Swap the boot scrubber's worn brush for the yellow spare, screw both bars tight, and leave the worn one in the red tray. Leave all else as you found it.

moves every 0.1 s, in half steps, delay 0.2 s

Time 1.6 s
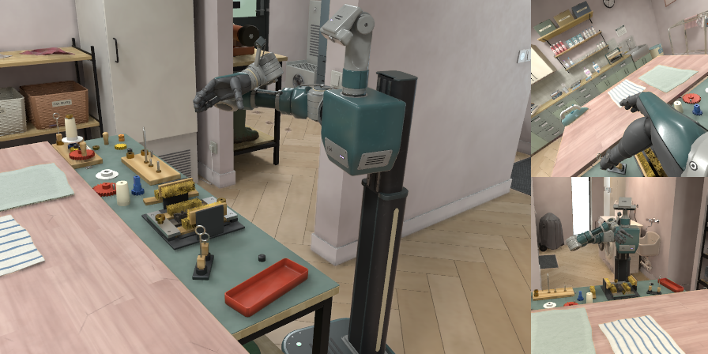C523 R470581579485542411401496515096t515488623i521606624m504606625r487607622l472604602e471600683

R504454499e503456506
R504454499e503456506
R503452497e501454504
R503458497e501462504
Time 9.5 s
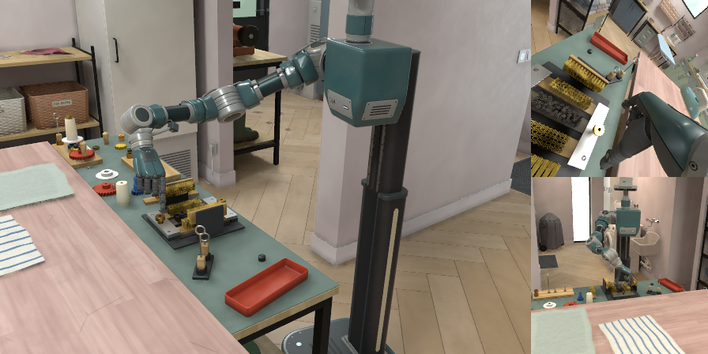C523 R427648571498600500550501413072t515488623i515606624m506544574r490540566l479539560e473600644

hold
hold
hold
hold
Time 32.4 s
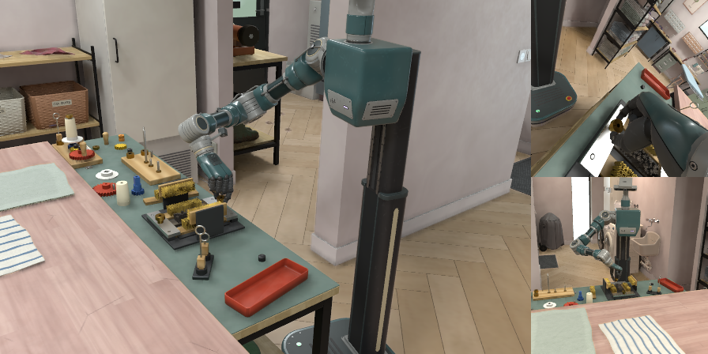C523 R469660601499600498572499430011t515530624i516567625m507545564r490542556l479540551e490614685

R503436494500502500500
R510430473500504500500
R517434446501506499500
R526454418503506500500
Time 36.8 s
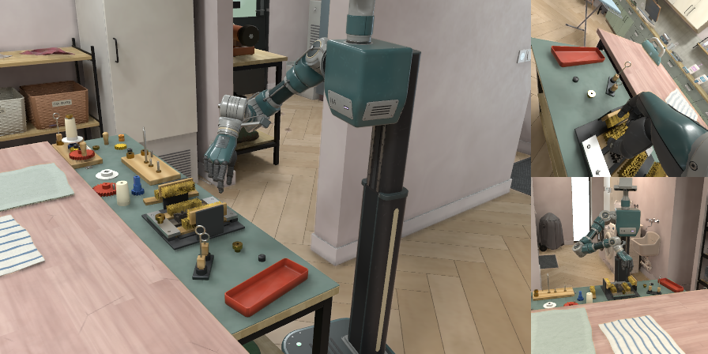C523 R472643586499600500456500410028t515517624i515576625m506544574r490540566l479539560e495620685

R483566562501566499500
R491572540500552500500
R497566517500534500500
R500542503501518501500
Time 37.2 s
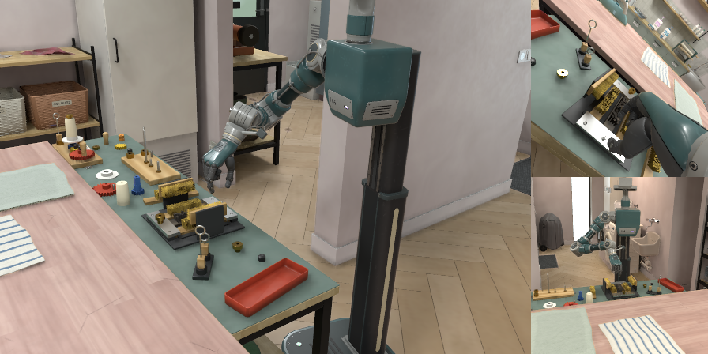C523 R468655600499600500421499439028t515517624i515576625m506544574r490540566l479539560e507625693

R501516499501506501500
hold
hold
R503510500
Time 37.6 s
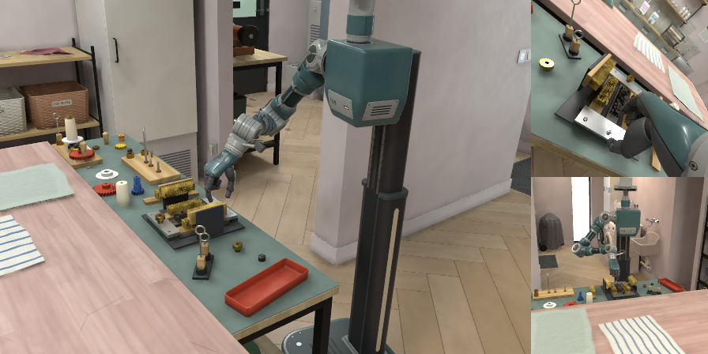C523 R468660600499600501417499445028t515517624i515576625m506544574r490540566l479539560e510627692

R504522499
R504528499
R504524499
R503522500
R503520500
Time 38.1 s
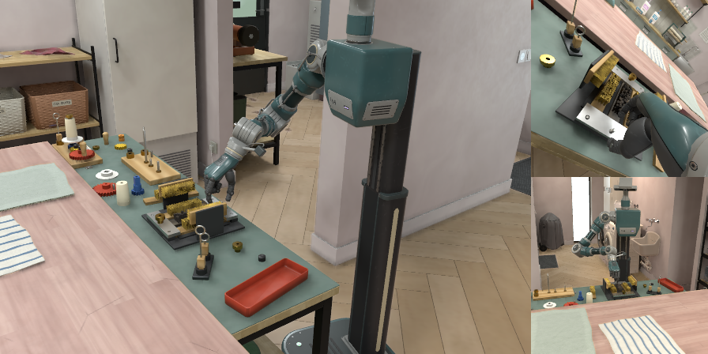C523 R468665600499600501417499445028t515517624i515576625m506544574r490540566l479539560e512628692

hold
R501504499
hold
Ri499502500
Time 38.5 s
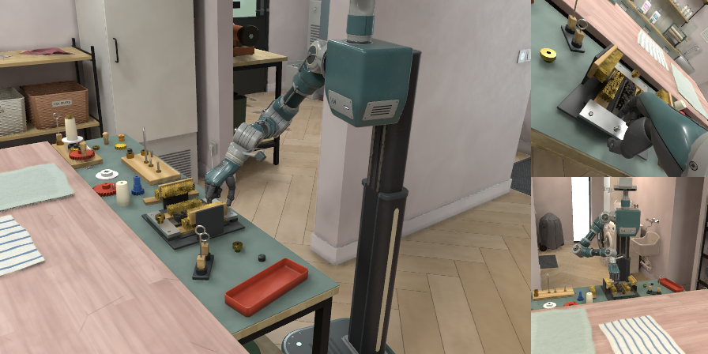C523 R468668600498600501417499445027t515517624i515575625m506544574r490540566l479539560e513628693

Rt500503500i499499500
R501500499t500505500i499496500
R501502499i500496500
Rt500504500i500496500
Rt500504500i500501500
Rt500503500i500497500
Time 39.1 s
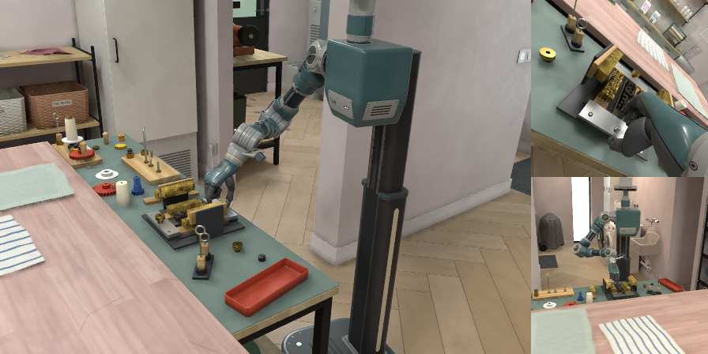C523 R468668600498600501417499445021t515522624i515572625m506544574r490540566l479539560e513628693

Rt500506499i501492499m500500498r500500498l500500498
Rt501509498i502487498m500500497r500500497l501500497
Rm500500497
Rt501511497i502487497m500500497r500500497l501501497
Rt501511498m500500497r500500497
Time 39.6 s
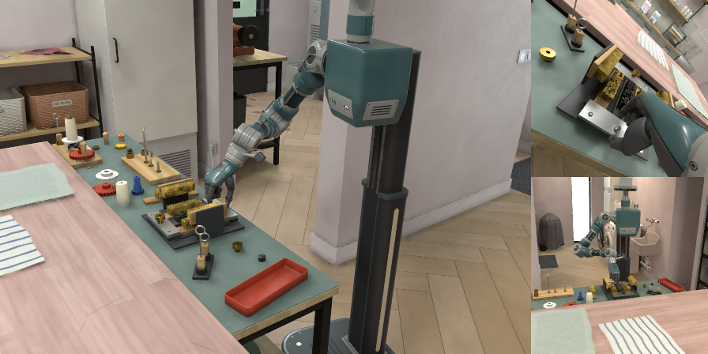C523 R468668600498600501417499445020t515523624i515571625m506544571r490540563l479539557e513628693

R504498499m500500497l500500498
R504488499m500500497r500500497l500500498
R504478499
R503468500m500500497r500501497l500501498
R501460499
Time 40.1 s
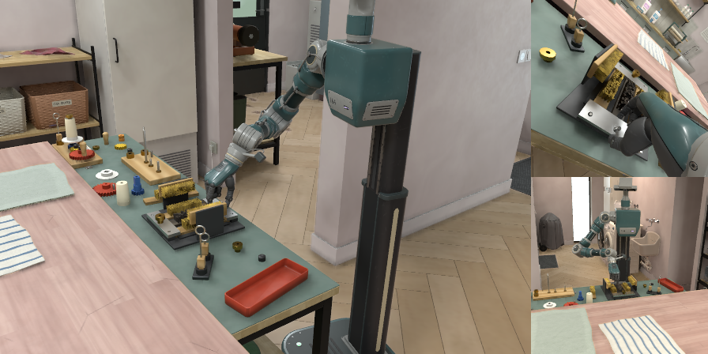C523 R468667600499600501417499445019t515523624i515571625m506544567r490540560l479540554e512628693

R501442499m500500497r500501498l500501498
R507428493e469484491
R526430469
R550444442m500501499r499501499l500501499
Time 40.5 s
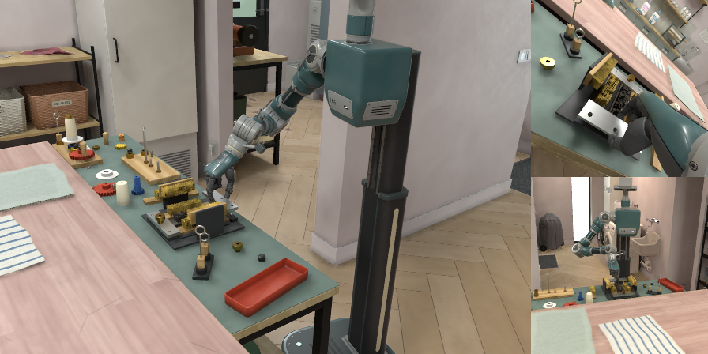C523 R468655600498600500417499445019t515523624i516571625m507544564r490541557l478541552e508626692

R567466423
R571482416
R573496414
R573504417
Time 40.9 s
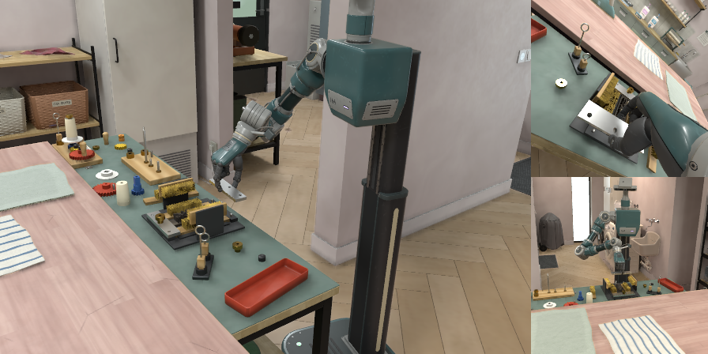C523 R480648586499600501417499445020t515523624i516571625m506545563r490542556l478542551e505633675

R571518418e517526415
R568530421e523522427
R560550430e531520446
R551570441e538520465
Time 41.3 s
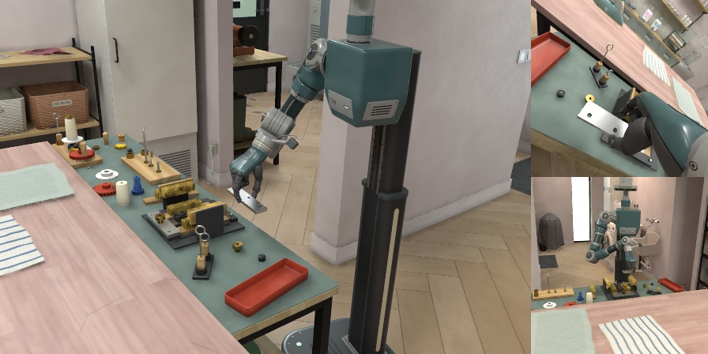C523 R492650571498600501416499445020t515523624i516571625m506545563r490542556l478542551e509639657

R541584454e537518483
R531584466e530514493
R521568479
R510548490
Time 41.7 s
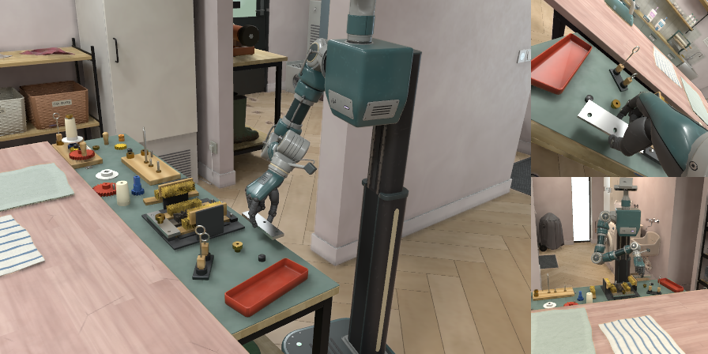C523 R502665559498600501417499445020t515523624i516571625m506545563r490542556l478542551e516642651

R504524496
hold
hold
R503500500t501509498i500491498r500501500
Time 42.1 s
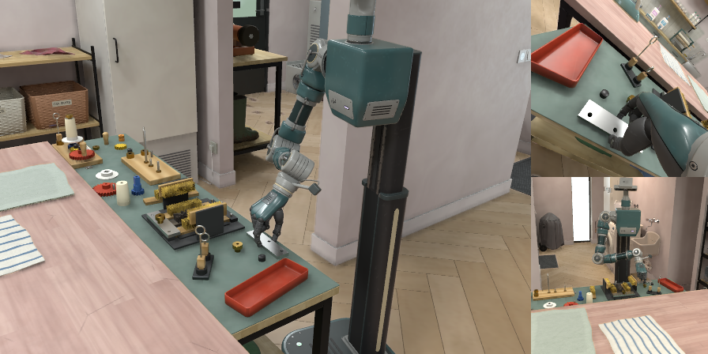C523 R504674558498600501417499445020t515523624i516571625m506545563r490542556l478542551e518643652

R503498500t500503500i500497500
Rt500499500i500501500r500499500
Rt500498500i501501500r500499500
Rt500498500i501502500
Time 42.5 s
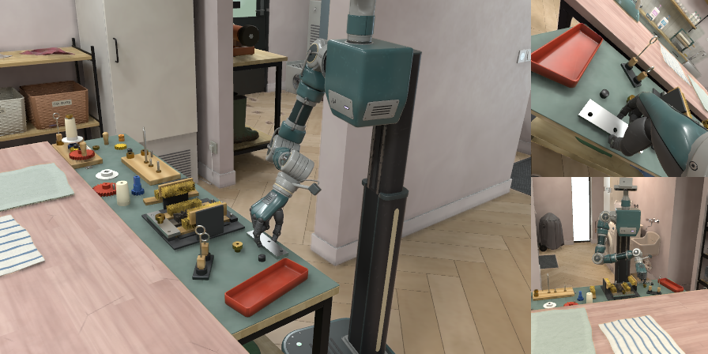C523 R504674558498600501417499445021t515522625i515572626m506545563r490542556l478542551e518643652

Rt500498500
R501496499
R500480500t500498500i499501500m500499504r500500503l500499503
R499458501500496500500t500499500m500498507r500499504
R484436510499482504500m500499508l501498506
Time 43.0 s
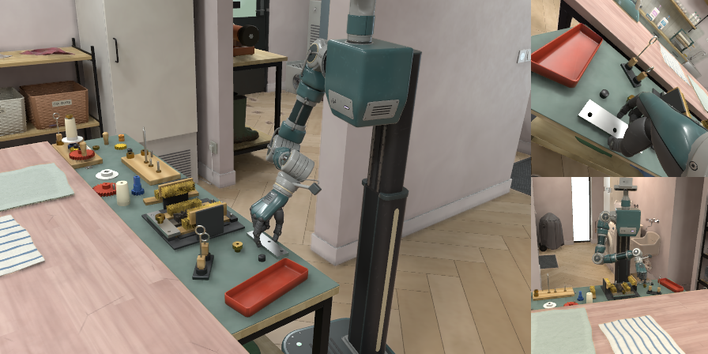C523 R503672558498600501417499445025t515519625i516574626m506544564r490542557l478542551e518643652

R467420518497470508500m500500506r500499506l500499503e439470529
R455412525496460510500m500501504
R450414529497454511500m500501503r500500504l500500502
R440426534497448514500r500500502
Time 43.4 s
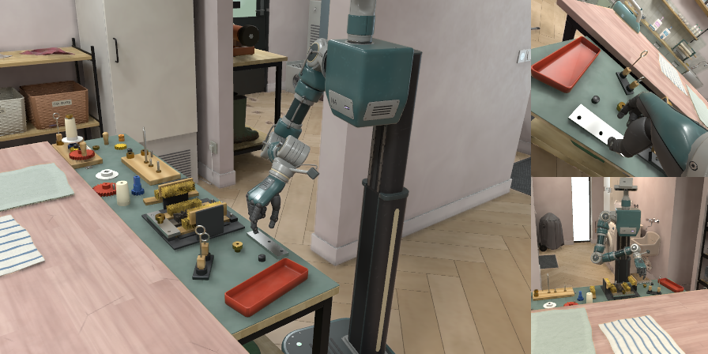C523 R499659560495600499426495433025t515519625i515574625m506543572r490540563l478540556e508638656

R432440539498444516500
R423458545500440517500r500500501l501500501
R418472548500436517500l501500501
R413488549500436520500
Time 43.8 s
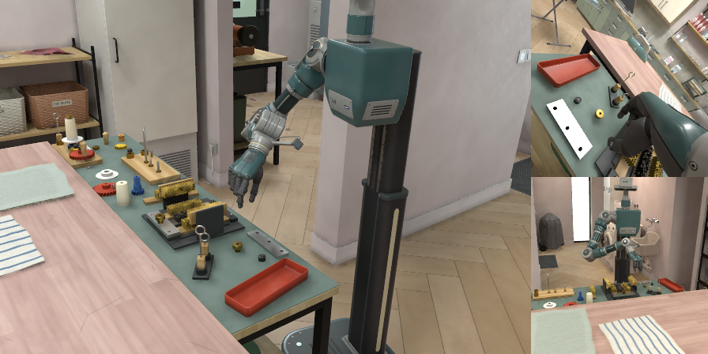C523 R485645568487599494457489410025t515519625i515574625m507544574r490540565l478540558e493624672

R412498548501436521500l500499501
R416514546506438523500
R421526545506438523500
R428548541507438524500
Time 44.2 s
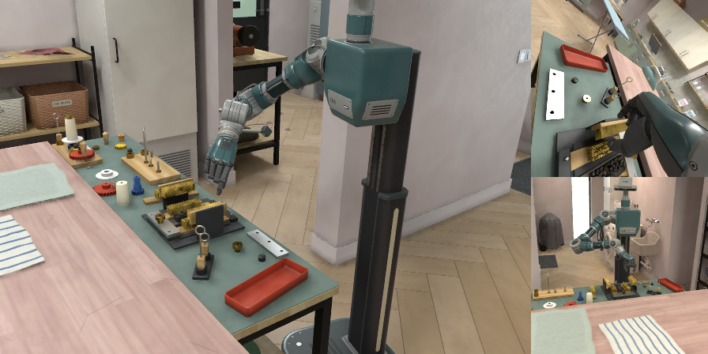C523 R464643579476596487509488401026t515519625i515574625m507544574r490540566l479539559e486606688

R438562536508442526500
R457564525507452521500
R476556515506464517500
R491534506504480510500
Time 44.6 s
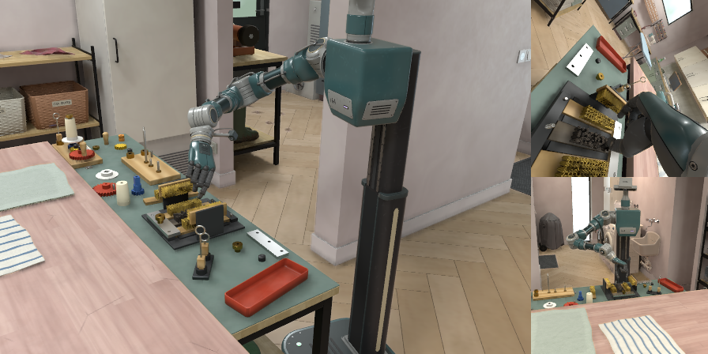C523 R451653586469593481545497411026t515519625i515574625m507544574r490540566l478539559e484602689

R500512500
hold
hold
R503506500t500502500i500498500
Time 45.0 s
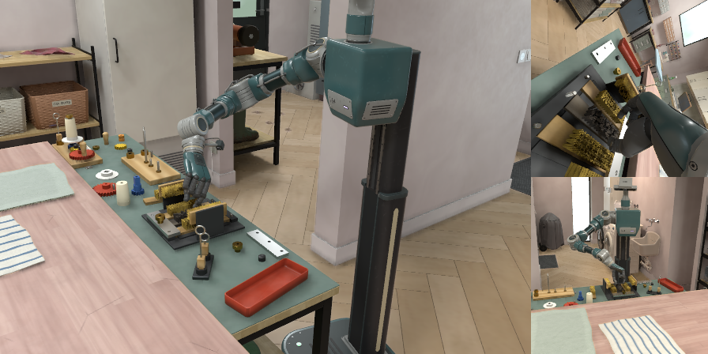C523 R449659587466592479556501417026t515519625i515574625m507544574r490540566l478539559e484604688

R503516500t501508499i501493499m500500499r500500499
R503522500t500503500i500498500m500499500r500500501
R501524499t500505499i500495499r500500499
R501526499t500511498i501488498m500500498r500500497l501501498
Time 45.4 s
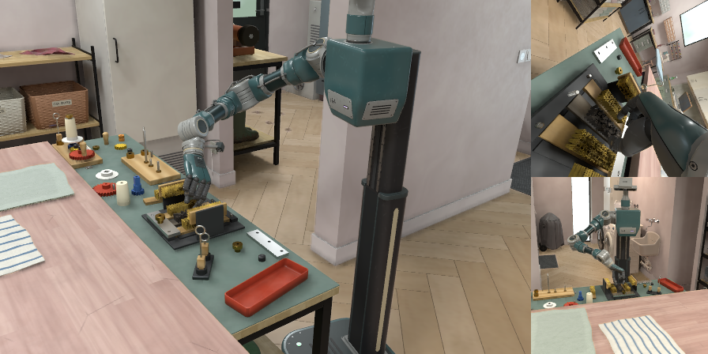C523 R449661588466592479556501417018t516524624i516570625m507544573r490540566l478539559e485605687

R504524499t500499500i500501500m500500501r500500499l501500500
R504514499r500500501l500500501
Rt500496501
hold
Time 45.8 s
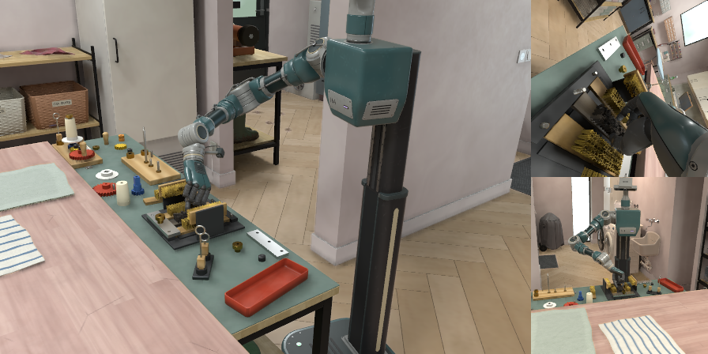C523 R449666588466592479556501417017t515524624i515570625m507543574r490540565l479539559e485607687

hold
R503500500t500505500i500497500
Rt500506500
Rt500506500i500496500
R501500499t500502500i500499500
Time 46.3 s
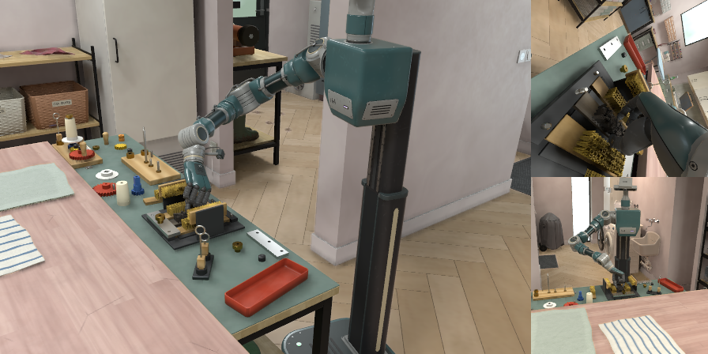C523 R449666588466592479556501417015t515526625i515569625m507543575r490540566l478539560e485607687

Rt501509497i501492498m500500498r500500499l501500499
Rt502516495i502484496m500500497r500500497l501500497
Rt502521493i503479494m500500497
Rm500500497r500500497l501500497
R504498499501500499500m500500497r500500497l501500497
R501490499506500492500m500500497
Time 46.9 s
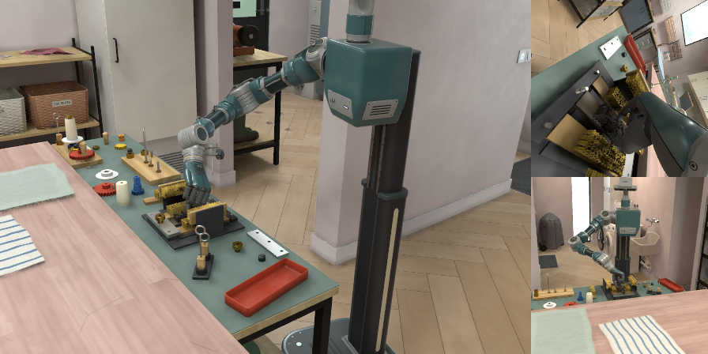C523 R449666588467592479556501417012t515528624i516568625m507543571r490540563l479539556e485607686

R497482497511500483500m500500497r500500497l500500498
R496474496517500477500i502480493m500500497r500500497l500500498
R500474497517500477500
R507480501513500482500m500500497r500501498l500501498
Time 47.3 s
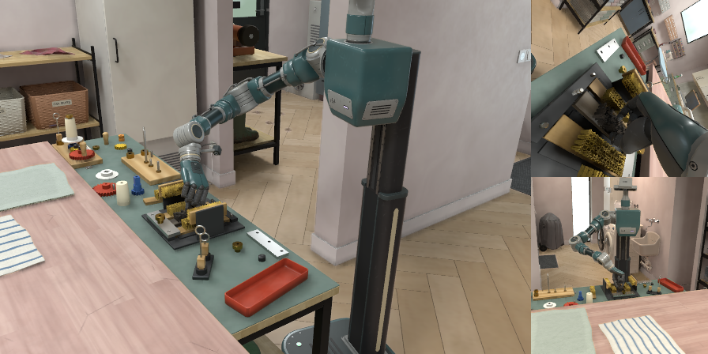C523 R448664588476596485556501417012t515528624i516568625m507543567r490540559l479539554e482605682

R513486507509500489500
R518488510
R521486510499500501500i503480494m500501498r499501499l500501499
R523472509494500508500
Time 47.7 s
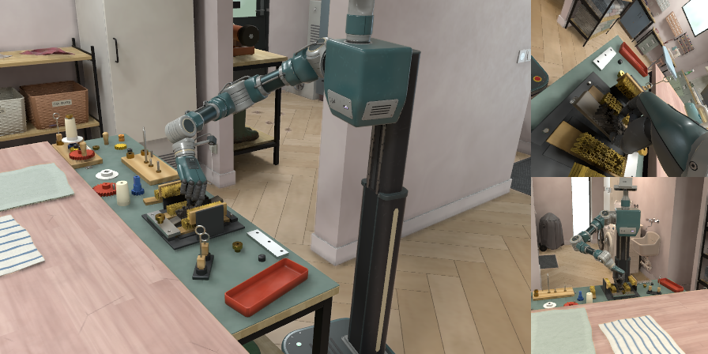C523 R450660589485599492556501417012t515528624i515567625m507543565r490541558l479540552e480603681

R521450504489500514500
R520422492489498511500m500501499r500501499l500501499
R521404479491496506500
R523394463493496504500
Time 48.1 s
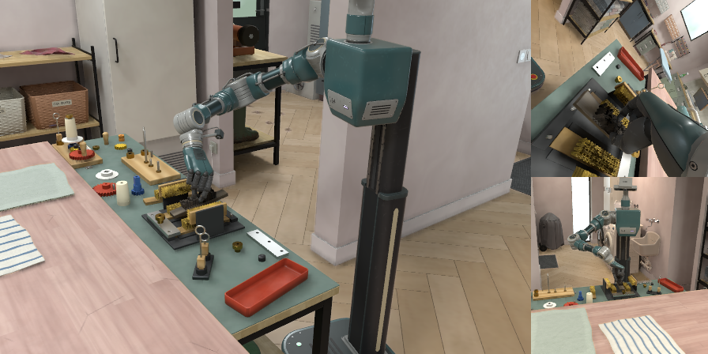C523 R454648589478596485556500417013t515528624i515568625m507545563r490542556l478541551e482600687

R531400452494494503500e475470480
R540416435494494503500
R549436421494494503500
R556456408494492503500
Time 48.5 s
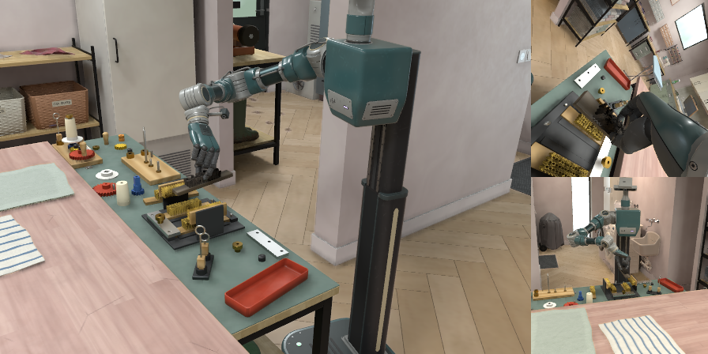C523 R460629577477595480559497420013t515528624i515568625m507545562r490542556l478542550e477595683

R560472404496492504500
R561484400497494503500
R561492400497494503500
R561502400497494503500
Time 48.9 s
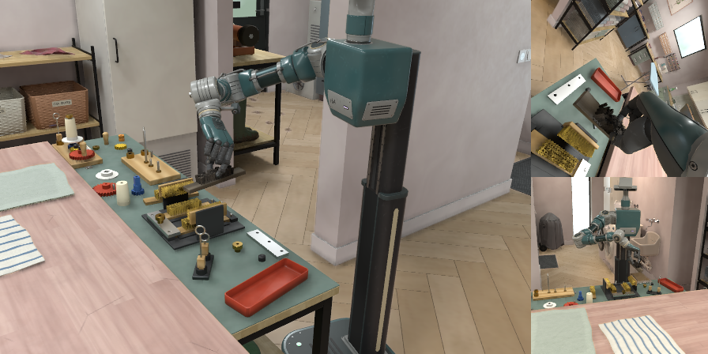C523 R470624560476594476563497422013t515528624i515568625m507545562r490542556l478542550e472596666

R563512401496494504500e499508408
R561524403496494504500
R559534406499494504500
R556546408500494503500
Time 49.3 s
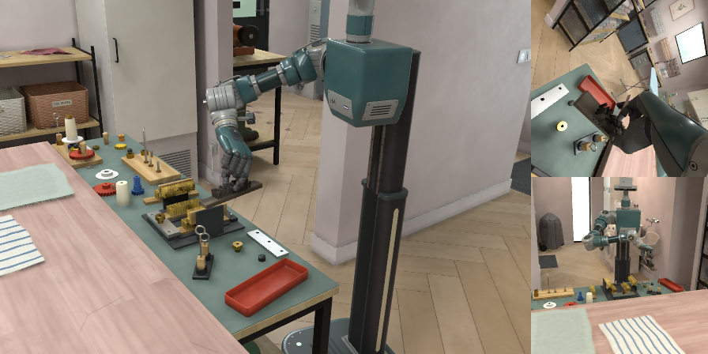C523 R482626539474593473566497425013t515528624i515568625m507545562r490542556l478542550e472598646

R553554411499494504500
R551566418499494504500
R549574424499494504500
R544580431500496503500
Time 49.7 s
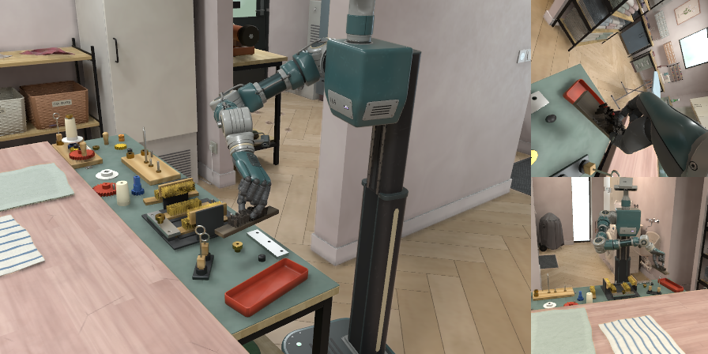C523 R493638520473592473570499428013t515528624i515568625m507545562r490542556l478542550e477603628

R541584437500496503500e537516438
R534574449500496503500e522492448
R521556465e507480459
R510530484e502484479
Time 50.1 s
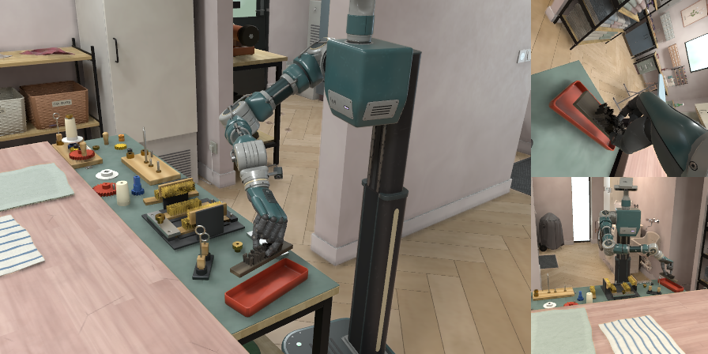C523 R501654507472592472572501431013t515528624i515568625m507545562r490542556l478542550e484605615

R504510496499500501500t500520494r500501500
hold
hold
hold
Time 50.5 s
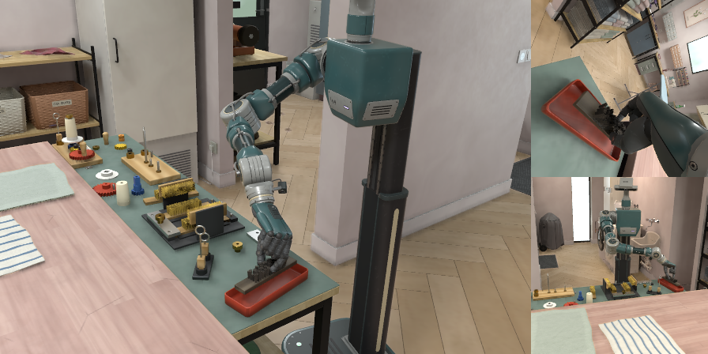C523 R502658505472592472572501431013t514528624i515568625m507545562r490543556l478542550e485603612

hold
R500500503
hold
Rt503520494
hold
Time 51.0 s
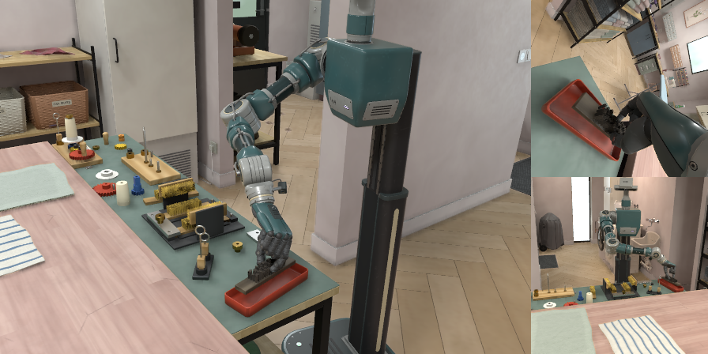C523 R502658505472592472572501431013t513528624i515568625m507545562r490543556l478542550e484603613

hold
R504514504503502497500
R508528506504504496500
R507534504503504497500
